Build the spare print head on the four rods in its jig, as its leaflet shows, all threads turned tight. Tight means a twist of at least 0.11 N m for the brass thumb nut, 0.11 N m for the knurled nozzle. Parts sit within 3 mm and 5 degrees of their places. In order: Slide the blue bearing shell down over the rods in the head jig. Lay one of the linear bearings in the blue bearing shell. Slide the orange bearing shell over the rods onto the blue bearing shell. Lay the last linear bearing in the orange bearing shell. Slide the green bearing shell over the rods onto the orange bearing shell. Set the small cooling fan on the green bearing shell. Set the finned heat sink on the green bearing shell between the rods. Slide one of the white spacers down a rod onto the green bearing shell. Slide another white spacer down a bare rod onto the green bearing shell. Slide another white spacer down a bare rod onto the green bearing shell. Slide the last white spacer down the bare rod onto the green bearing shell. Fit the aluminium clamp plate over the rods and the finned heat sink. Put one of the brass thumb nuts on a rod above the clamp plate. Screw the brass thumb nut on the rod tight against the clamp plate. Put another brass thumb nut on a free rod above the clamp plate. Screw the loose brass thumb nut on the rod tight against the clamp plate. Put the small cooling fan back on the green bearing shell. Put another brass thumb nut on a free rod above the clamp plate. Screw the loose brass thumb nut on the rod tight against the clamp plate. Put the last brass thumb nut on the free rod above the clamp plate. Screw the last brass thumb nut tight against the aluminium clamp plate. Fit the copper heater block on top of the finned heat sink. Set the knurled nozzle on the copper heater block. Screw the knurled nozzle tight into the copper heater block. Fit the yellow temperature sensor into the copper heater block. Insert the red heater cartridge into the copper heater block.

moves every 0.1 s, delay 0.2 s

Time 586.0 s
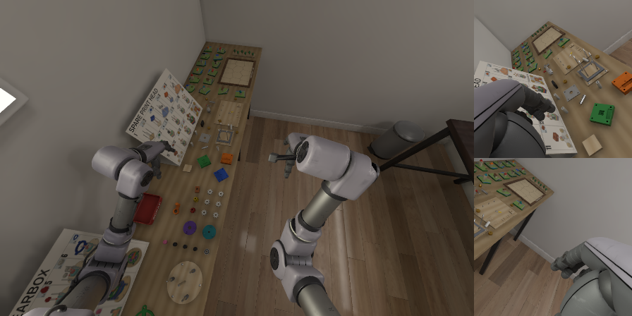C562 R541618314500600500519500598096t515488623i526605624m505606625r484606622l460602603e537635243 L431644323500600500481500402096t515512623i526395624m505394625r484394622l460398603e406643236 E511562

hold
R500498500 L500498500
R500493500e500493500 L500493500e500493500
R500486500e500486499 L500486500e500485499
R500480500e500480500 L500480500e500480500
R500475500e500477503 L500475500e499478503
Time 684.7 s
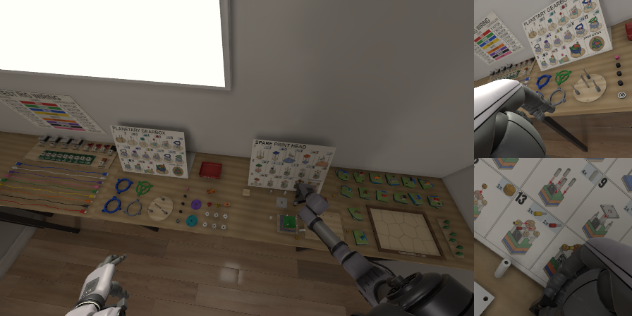C557 R586723335500600500513500599005t515536624i521558625m505556625r488541558l473538553e598642238 L404667246500600500546500411096t515512623i526395624m505394625r484394622l460398603e447643154 E472558

R478465462504499498500
R477469457504498497500
R476475453505499497500r500501500l500501499
R476480452506500497500
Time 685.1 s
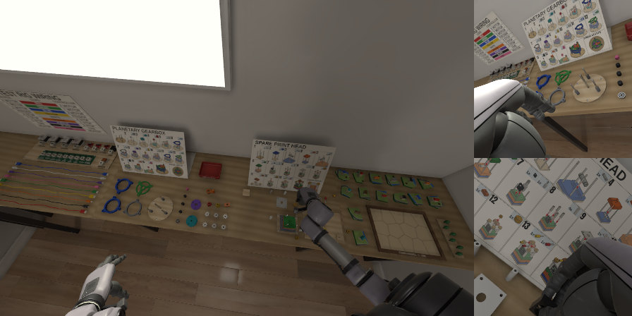C557 R579707322504600506511494599005t515536624i521558625m505556625r488542556l473539551e605638224 L404667246500600500546500411096t515512623i526395624m505394625r484394622l460398603e447643154 E472558

R476489449507500496500
R477500450508501495500
R483517463506501497500
R491531480503500499500
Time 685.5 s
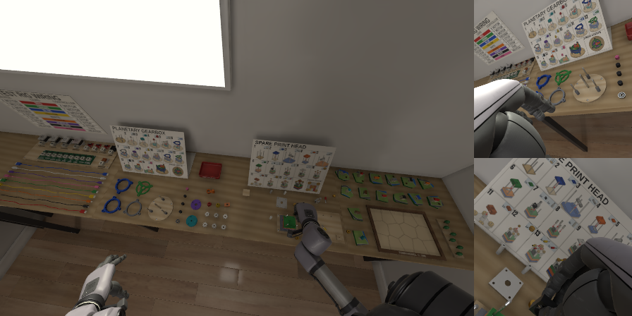C557 R569700301510598515510484598005t515536624i521558625m505556625r488543556l472540551e595636201 L404667246500600500546500411096t515512623i526395624m505394625r484394622l460398603e447643154 E472558

R497530492
R499524496
R499513500
hold
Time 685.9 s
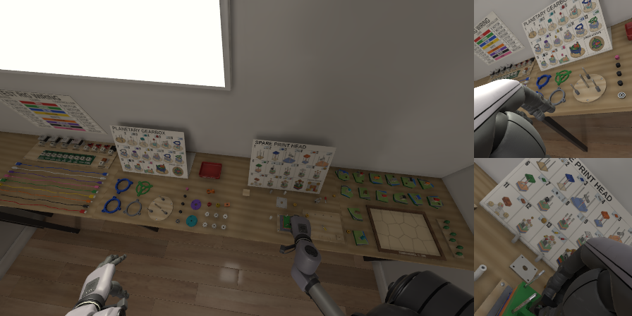C557 R565710293512597519510479597005t515536624i521558625m505556625r488543556l472540551e586634192 L404667246500600500546500411096t515512623i526395624m505394625r484394622l460398603e447643154 E472558

R500501499500500500500
hold
hold
hold
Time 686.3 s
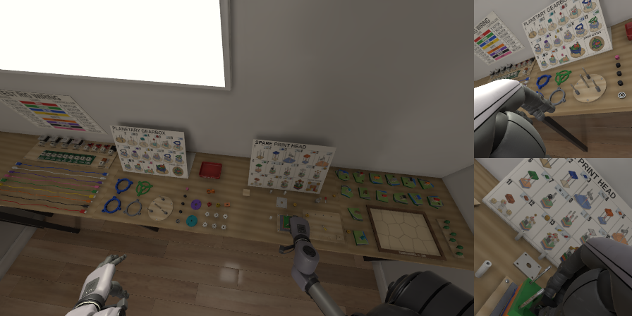C557 R565712294512597519510479597005t515536624i521558625m505556625r488543556l472540551e586635193 L404667246500600500546500411096t515512623i526395624m505394625r484394622l460398603e447643154 E472558

R499500499502494499500
R498500498503490497500
R499500498502492498500
R499500500
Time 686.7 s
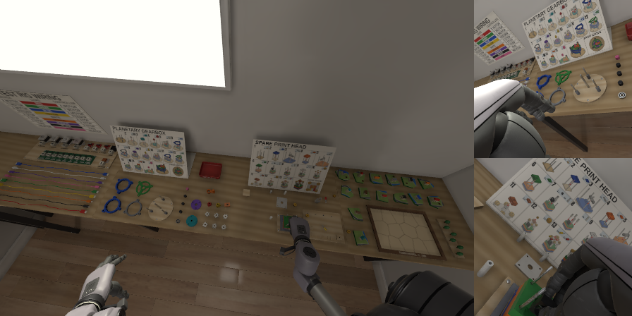C557 R565713293512597522504477597005t515536624i521558625m505556625r488543556l472540551e587635193 L404667246500600500546500411096t515512623i526395624m505394625r484394622l460398603e447643154 E472558

hold
hold
hold
R500501499
R500503499501500500500
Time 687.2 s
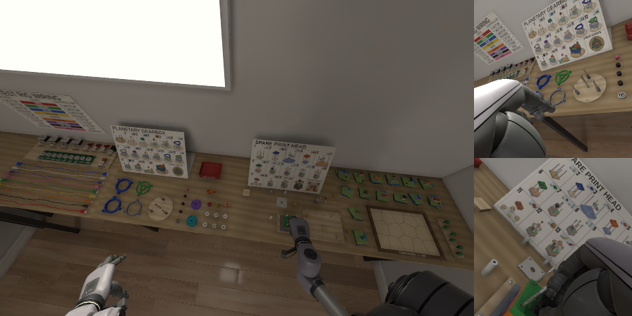C557 R565713293512596524500476597005t515536624i521558625m505556625r488543556l472540551e590634193 L404667246500600500546500411096t515512623i526395624m505394625r484394622l460398603e447643154 E472558

R501504499
R501503500
R500502500
R499502500
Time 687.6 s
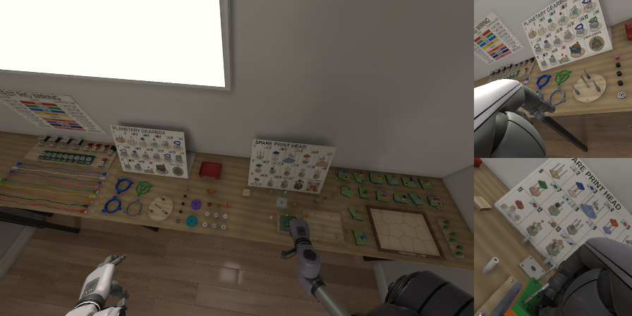C557 R565714293512596524500476597005t515536624i521558625m505556625r488543556l472540551e590634194 L404667246500600500546500411096t515512623i526395624m505394625r484394622l460398603e447643154 E472558

R498501499
R498501499
R498500498499500500500
R498500499498500501500
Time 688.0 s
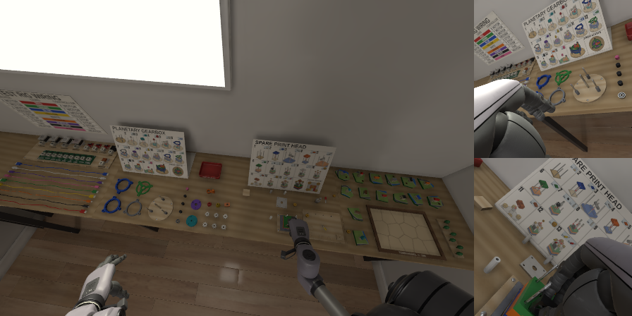C557 R564714292512596524500476597005t515536624i521558625m505556625r488543556l472540551e590634194 L404667246500600500546500411096t515512623i526395624m505394625r484394622l460398603e447643154 E472558

R500499501495500502500
R502499503493500504500
R502500503492500505500
R502500503492500504500
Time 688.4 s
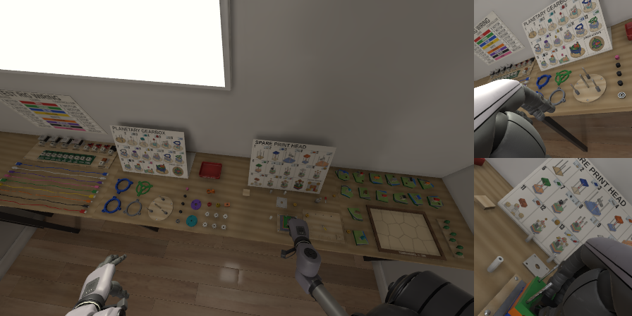C557 R564714292510598519500481598005t515536624i521558625m505556625r488543556l472540551e589634193 L404667246500600500546500411096t515512623i526395624m505394625r484394622l460398603e447643154 E472558

R501500503492500504500
R501501502493500504500
R501501502494500503500
R501501502496500502500
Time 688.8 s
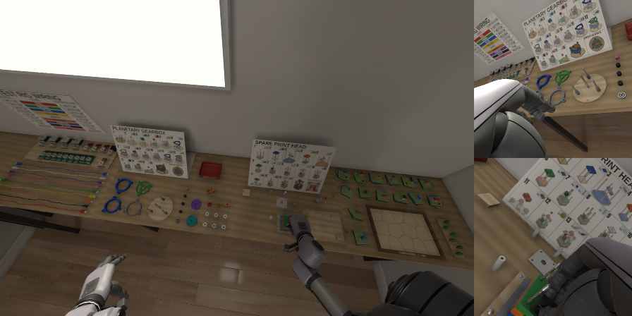C557 R565715293503600508501492600005t515536624i521558625m505556625r488543556l472540551e589635195 L404667246500600500546500411096t515512623i526395624m505394625r484394622l460398603e447643154 E472558

R501502501
R501502500501500499500
R501501500
hold
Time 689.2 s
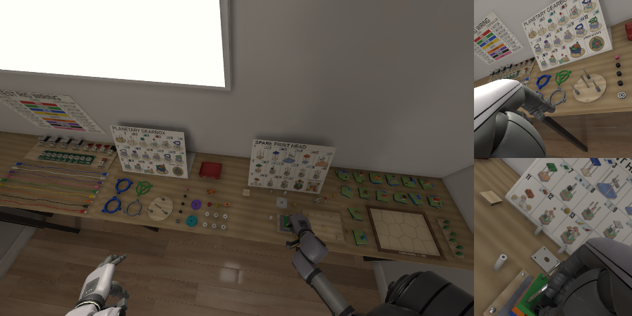C557 R565715294500600504501496600005t515536624i521558625m505556625r488543556l472540551e591636197 L404667246500600500546500411096t515512623i526395624m505394625r484394622l460398603e447643154 E472558

R501500501
Rt502511497
hold
hold
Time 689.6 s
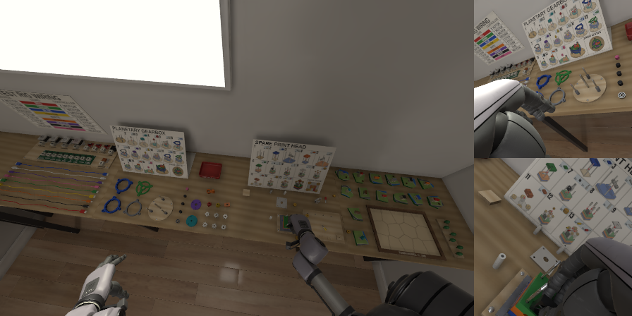C557 R565715294501600504501496600005t515536624i521558625m505556625r488543556l472540551e590636197 L404667246500600500546500411096t515512623i526395624m505394625r484394622l460398603e447643154 E472558

Rt501506498i500497499m500497499
Rt499500500i500499500m500499500
Rt500499500i500501500m500501500
hold
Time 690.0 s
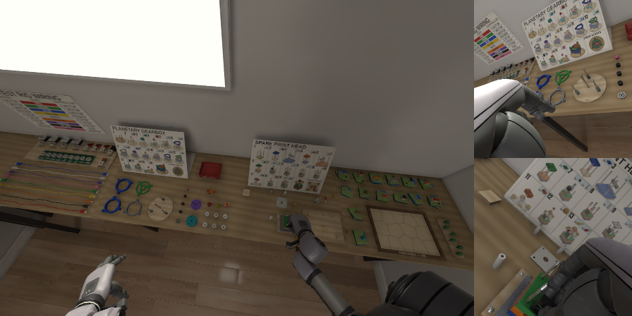C557 R565715294501600505501495600006t516536624i521558625m505556626r488543556l472540551e591636197 L404667246500600500546500411096t515512623i526395624m505394625r484394622l460398603e447643154 E472558

Rt500500499i500501500m500501500
Rt500499500i500502500m500501500
Rt500495500i500505500m500505500
Rt500495500m500507499r500498504l500499504
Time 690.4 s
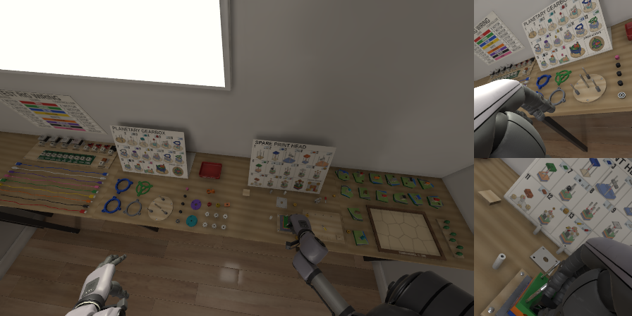C557 R565715294501600505501495600009t515534624i522559625m505557626r488543556l472540551e591636197 L404667246500600500546500411096t515512623i526395624m505394625r484394622l460398603e447643154 E472558

Rr500497506l500499505
Rr500497507l500499505
Rr500499506l500499504
R500499500l500499504
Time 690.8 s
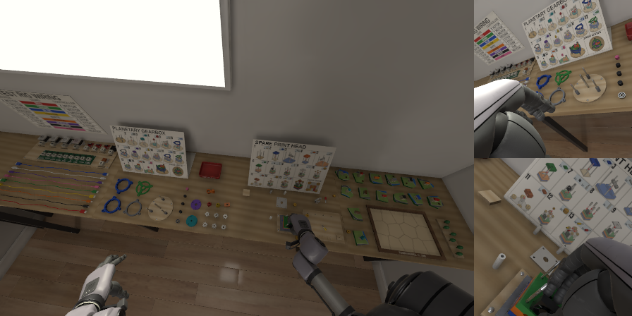C557 R565715294501600505501495600020t515529624i522564625m505564625r489540561l473539555e591636197 L404667246500600500546500411096t515512623i526395624m505394625r484394622l460398603e447643154 E472558

R500498500
R500496500
R500493500
R500490500
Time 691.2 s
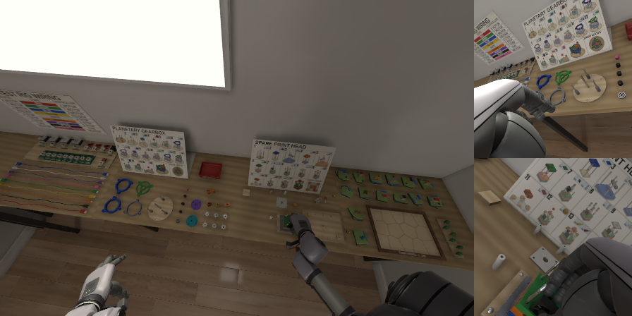C557 R565715294501600505501495600020t515529624i522564625m505565625r489540565l473538559e591636197 L404667246500600500546500411096t515512623i526395624m505394625r484394622l460398603e447643154 E472558

R500483500
R500476500
R500477499
R500489500
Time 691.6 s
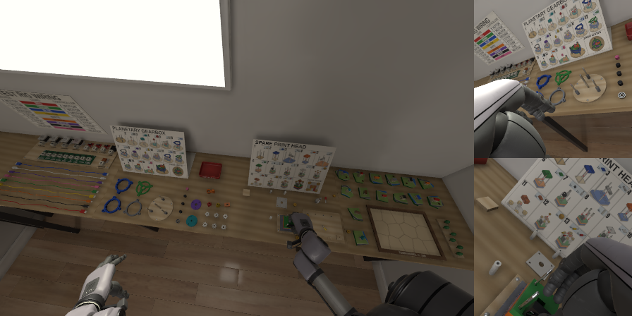C557 R565709294501600505501495600020t515529624i522564625m505565625r489540565l473538559e591635196 L404667246500600500546500411096t515512623i526395624m505394625r484394622l460398603e447643154 E472558

hold
hold
hold
R513497510500491500500t500497500i500503500m500503500
R527495521499481500500
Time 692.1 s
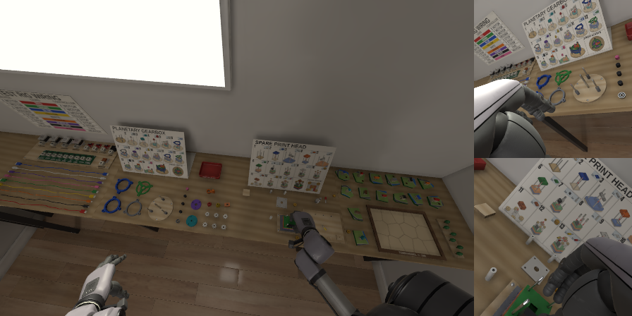C557 R565704294501600505501495600020t515529624i522564625m505565625r489540565l473538559e593633195 L404667246500600500546500411096t515512623i526395624m505394625r484394622l460398603e447643154 E472558

R540498531499472500500
R543503534498469500500i500501500
R539505531499473500500
R532505526499477500500
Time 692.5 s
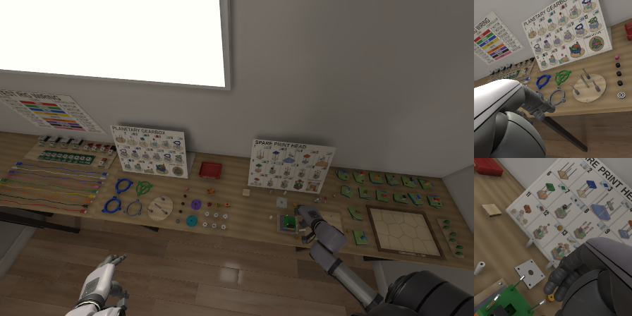C557 R575704302500600504476496597026t515527624i522567625m505567625r489540566l473538559e615626208 L404667246500600500546500411096t515512623i526395624m505394625r484394622l460398603e447643154 E472558

R528506522499479500500
R526505520499482500500
R523505518499484500500
R521506516499485500500
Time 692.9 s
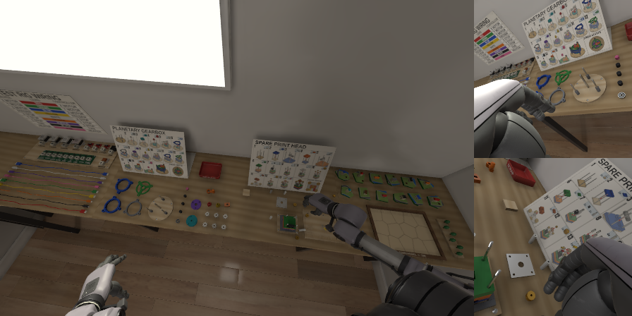C557 R589706312499600502446498584026t515526624i522567625m505567625r489540566l473538559e633613232 L404667246500600500546500411096t515512623i526395624m505394625r484394622l460398603e447643154 E472558

R520506516499485499500
R521505517499484499500
R526506520499481500500
R528506523499479500500
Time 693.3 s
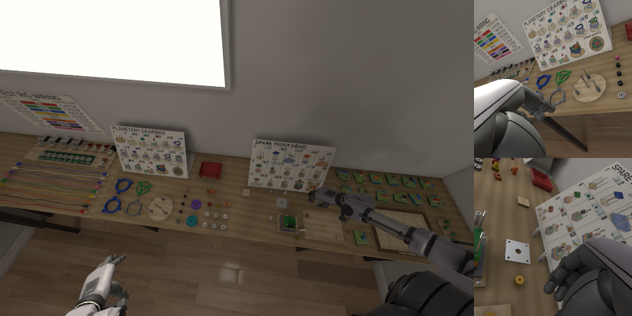C557 R600708321500600501425499567026t515526624i522567625m505567625r489540566l473538559e637606248 L404667246500600500546500411096t515512623i526395624m505394625r484394622l460398603e447643154 E472558

R523505521499481500500
R516504514499486500500
R509503506500492500500
hold
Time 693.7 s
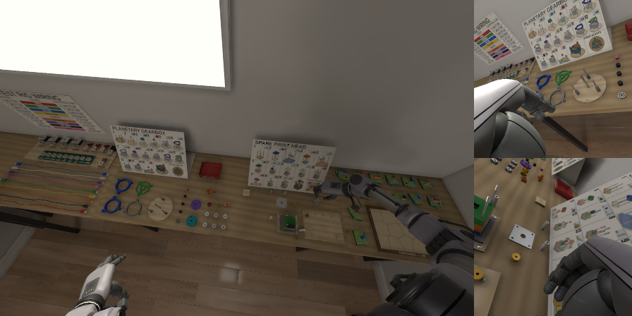C557 R611711330500600500410500544026t515526624i522567625m505568625r489540566l473538559e630611260 L404667246500600500546500411096t515512623i526395624m505394625r484394622l460398603e447643154 E472558

hold
R500500500
R500503500
R500520496500503500500
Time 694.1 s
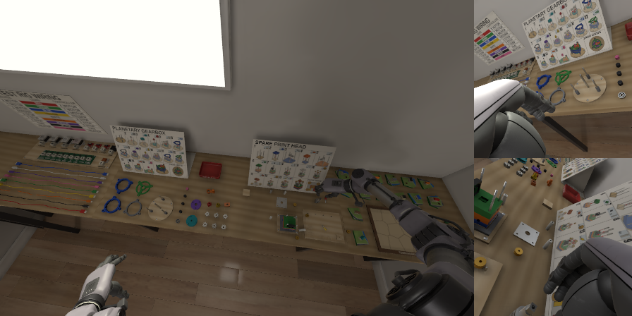C557 R613711331500600500407500537026t515526624i522567625m505568625r489540566l473538559e628614262 L404667246500600500546500411096t515512623i526395624m505394625r484394622l460398603e447643154 E472558

R498535491500504500500
R496529491500503500500
hold
R502500501
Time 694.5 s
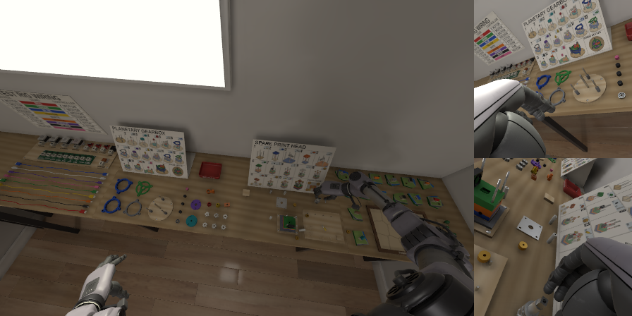C557 R613719329500600500408500540026t515526624i522567625m505568625r489540566l473538559e623619262 L404667246500600500546500411096t515512623i526395624m505394625r484394622l460398603e447643154 E472558

hold
Rt500501500i500498500m500499500
Rt500504500i500495500m500496500
hold
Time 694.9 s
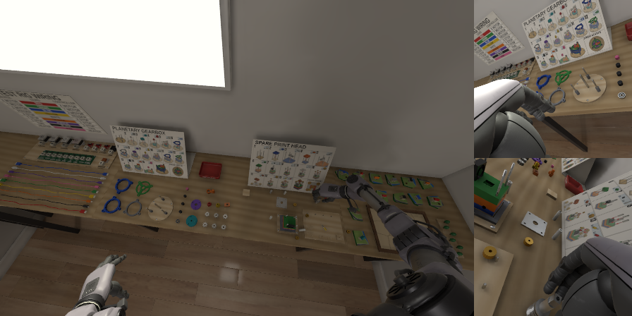C557 R613722329500600500409500541026t515526624i522567625m505568625r489540566l473538559e621621262 L404667246500600500546500411096t515512623i526395624m505394625r484394622l460398603e447643154 E472558

Rt500504500i500495500m500496500
Rt500503500i500495500m500496500
Rt500503500i500495500m500496500
Rt500504500i499495500m500496500
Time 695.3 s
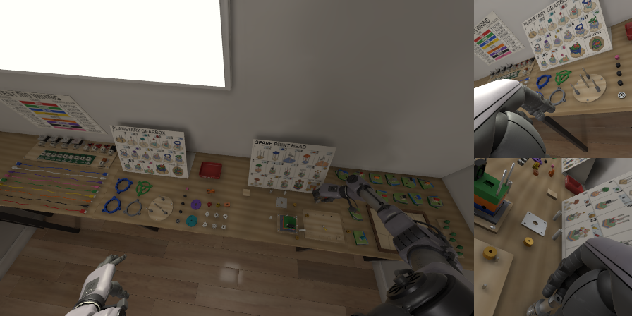C557 R613722329500600500409500541017t515530624i522562625m505563625r489540566l473538559e621621262 L404667246500600500546500411096t515512623i526395624m505394625r484394622l460398603e447643154 E472558

Ri499494500m500496500
Rt500502500i500499499m500496500
Rt500499500i500500499m500495500
Rm500495500
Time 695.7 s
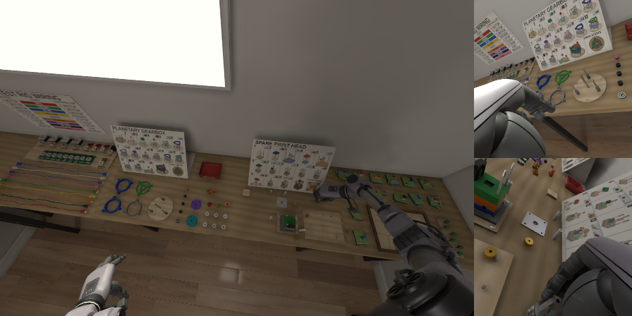C557 R613722329500600500409500541009t515533624i521557626m505558625r489540566l473538559e621621262 L404667246500600500546500411096t515512623i526395624m505394625r484394622l460398603e447643154 E472558

Rt500501500m500500499
Rt500508498i500497499m500500499
Rt501511497i500496499m500499499r500500497l500500497
Rt501508498m500497499
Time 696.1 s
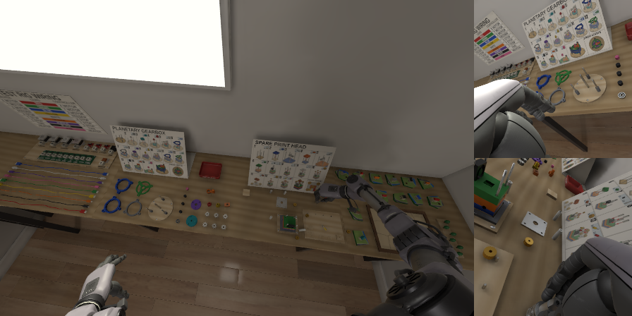C557 R613722329500600500409500541009t515532625i521557625m505554625r489540566l473538559e621621262 L404667246500600500546500411096t515512623i526395624m505394625r484394622l460398603e447643154 E472558

Rt501507498i500495498m500496498r500500497
Rt501508498i499494498m500495498r500500497l500500498
Rt501509497m500496498l500500498
Rr500500497l500500498
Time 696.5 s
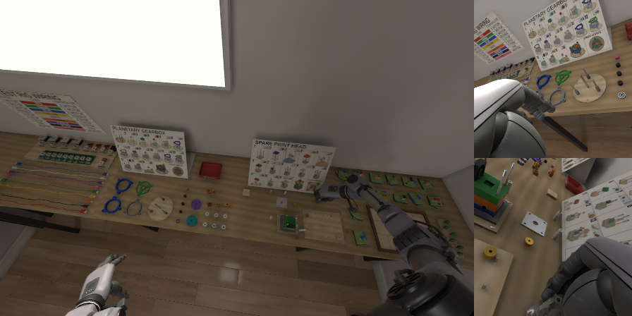C557 R613722329500600500409500541006t515535624i521557625m505555625r489540562l473538557e621621262 L404667246500600500546500411096t515512623i526395624m505394625r484394622l460398603e447643154 E472558

R499498499t501510497r500501497l500501498
R496487493500499501500i499494498l500501498
R491476484499498501500r500501498l500501498
R482470472499496502500t501511496i499493497m500496498r500501498l500501498
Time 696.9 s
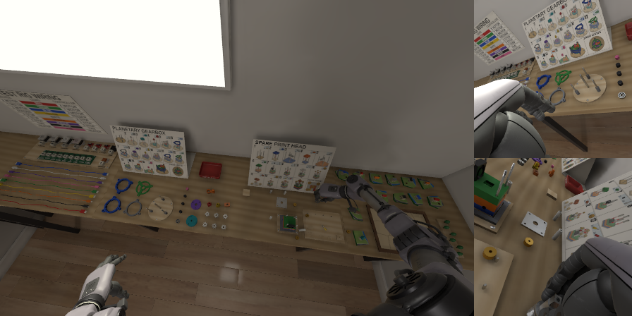C557 R613722329500600500409500541005t515535624i521557625m505554625r489540559l473538554e621621262 L404667246500600500546500411096t515512623i526395624m505394625r484394622l460398603e447643154 E472558

R472471463498495505500t501512496i499492497m500495498
R467473459497494506500t502513496r500501499l500501499
R465474461497494506500r500501499
R462474465497493506500
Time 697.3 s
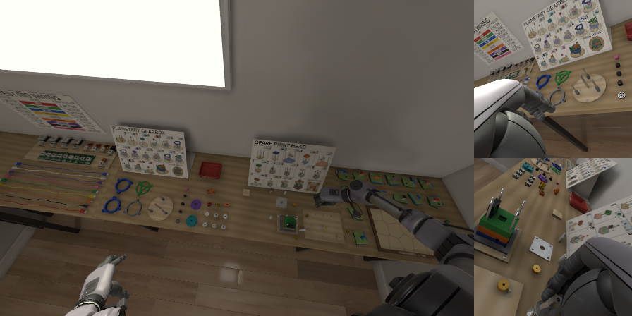C557 R605710318497600499407497536005t515536624i521557625m505554625r488542556l472540551e635606255 L404667246500600500546500411096t515512623i526395624m505394625r484394622l460398603e447643154 E472558

R458474470496492507500
R454479479495491508500
R452486488495490509500
R457503499496491508500
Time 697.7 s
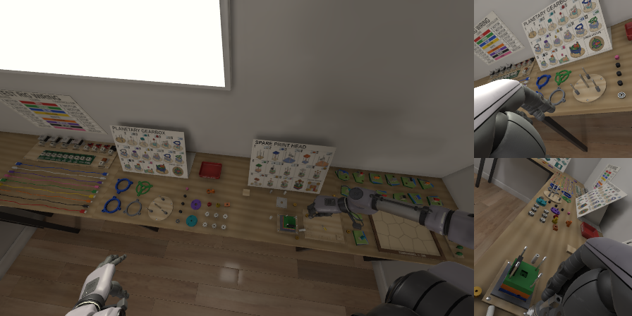C557 R588699302489599494404491527004t515536624i521557625m505554625r488543555l472540551e641589260 L404667246500600500546500411096t515512623i526395624m505394625r484394622l460398603e447643154 E472558

R469520506497493505500
R482526506498496503500
R493522503
R500512502
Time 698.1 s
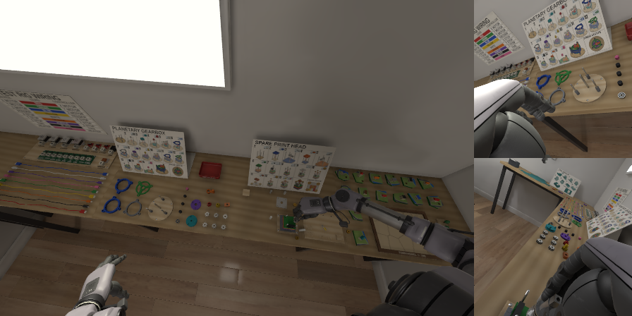C557 R572698300480597486403483516004t515536624i521557625m505554625r488543555l472540551e635608250 L404667246500600500546500411096t515512623i526395624m505394625r484394622l460398603e447643154 E472558

R500504500
hold
hold
hold
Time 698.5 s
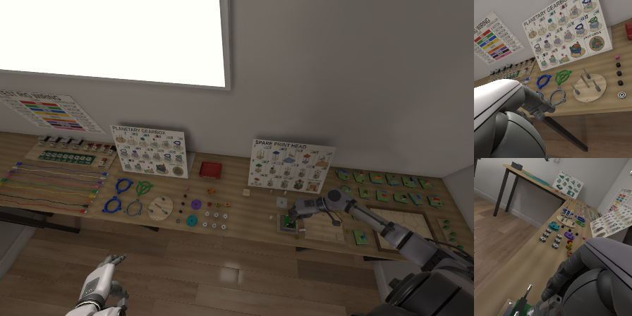C557 R569706301479597485403481514004t515536624i521557625m505554625r488543555l472540551e629617248 L404667246500600500546500411096t515512623i526395624m505394625r484394622l460398603e447643154 E472558

hold
R501501501498502500500
R502503501496506501500
R501504501497506502500
R501504500499503501500
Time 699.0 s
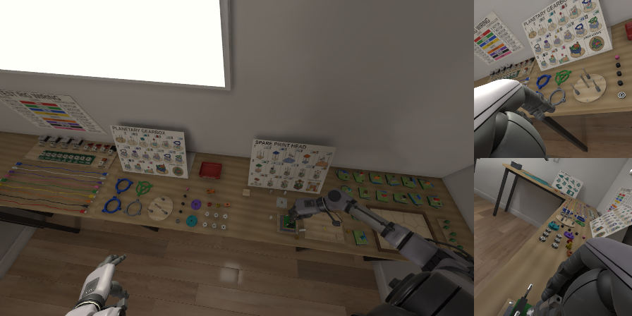C557 R569706301479596484403481515004t515536624i521557625m505554625r488543555l472540551e629617247 L404667246500600500546500411096t515512623i526395624m505394625r484394622l460398603e447643154 E472558

R500504500
R500505500
R500504501
R500502501
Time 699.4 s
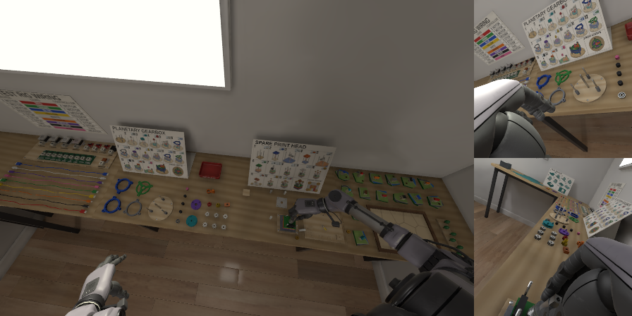C557 R569708301476596483404480521004t515536624i521557625m505554625r488543555l472540551e628619247 L404667246500600500546500411096t515512623i526395624m505394625r484394622l460398603e447643154 E472558

R501501501
R502501501
R502500502
R502500502501500499500
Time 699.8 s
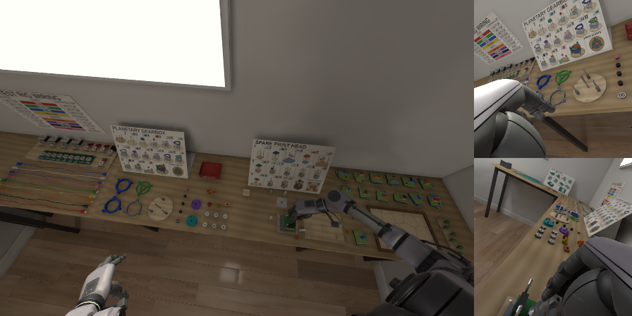C557 R569709301477596483404480521004t515536624i521557625m505554625r488543555l472540551e627620247 L404667246500600500546500411096t515512623i526395624m505394625r484394622l460398603e447643154 E472558

R500500500503500496500
R498500497505500493500
R496499496506500492500
R495499496506500492500
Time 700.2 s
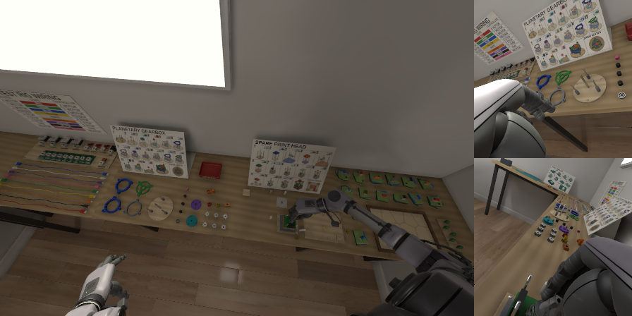C557 R570709302479596484404482521004t515536624i521557625m505554625r488543555l472540551e627619246 L404667246500600500546500411096t515512623i526395624m505394625r484394622l460398603e447643154 E472558

R495500496506500492500
R495500496506500492500
R495500496506500493500
R496501497505500495500
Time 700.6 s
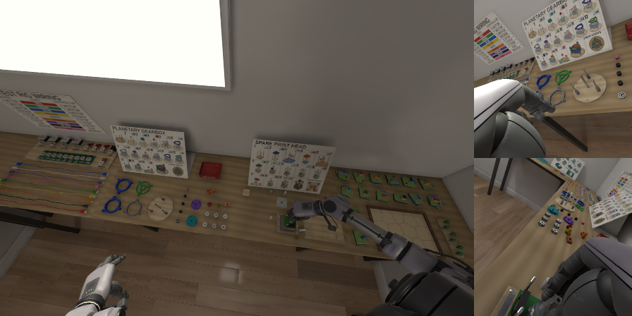C557 R568709301491599493402492520004t515536624i521557625m505554625r488543555l472540551e628620241 L404667246500600500546500411096t515512623i526395624m505394625r484394622l460398603e447643154 E472558

R498502499
R499502500500500500500
R500502500499500501500
Rt501512496i499491497m500496498
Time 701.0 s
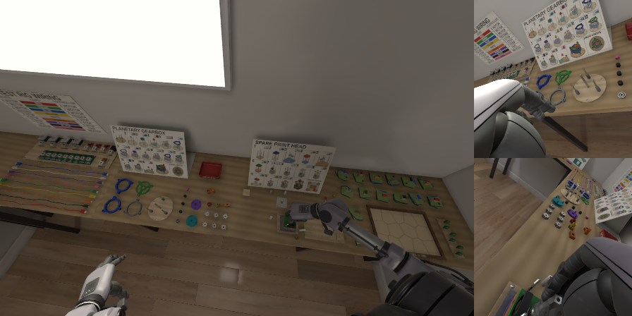C557 R567709300498600499402498519004t515536624i521557625m505554625r488543555l472540551e626622235 L404667246500600500546500411096t515512623i526395624m505394625r484394622l460398603e447643154 E472558

R500501500
hold
hold
hold
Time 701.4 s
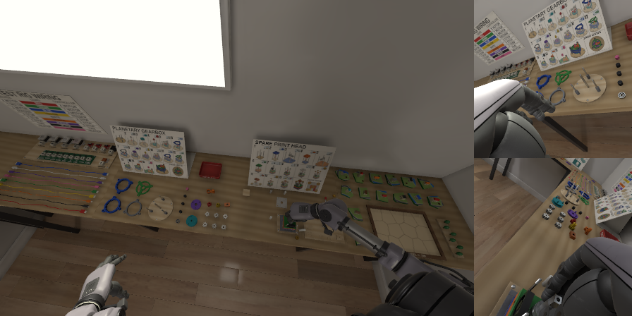C557 R567710300497600498402497519004t515536624i521557625m505554625r488543555l472540551e625623236 L404667246500600500546500411096t515512623i526395624m505394625r484394622l460398603e447643154 E472558

Rt501506498i500495498m500498499
Rt501500500i500499500m500499500
Rt500499500i500501500m500501500
Ri500501500
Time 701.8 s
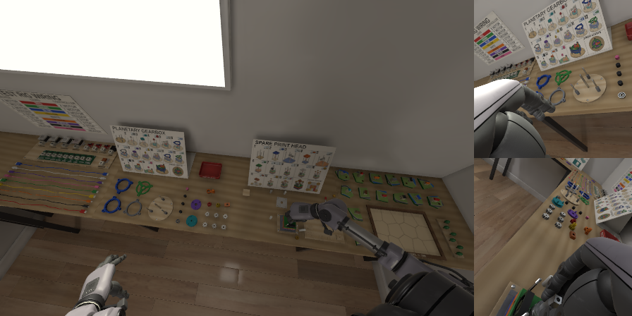C557 R567710300497600498402497519005t515536624i521557625m505554625r488543555l472540551e625623236 L404667246500600500546500411096t515512623i526395624m505394625r484394622l460398603e447643154 E472558

Ri500501500m500502500
Rt500499500i500501500
Rt500495500i501505500m500506500r500500501
Rt500492500i501509500m500510500r500498505l500499504
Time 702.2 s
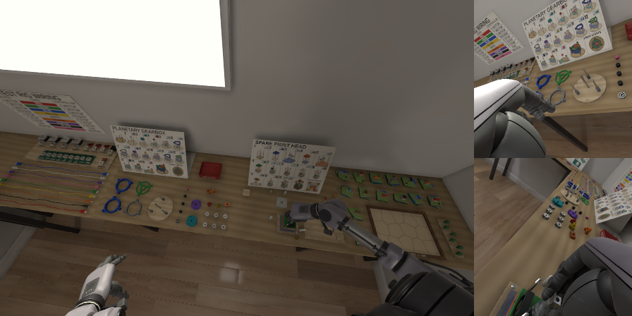C557 R567710300497600498402497519008t515534624i521558626m505556625r488543555l472540551e625623236 L404667246500600500546500411096t515512623i526395624m505394625r484394622l460398603e447643154 E472558

Rt500494500i501507500r500498507l501498505
Rt500498500r500498506l501498506
Rr500499505l500499504
Rr500500504l500500503
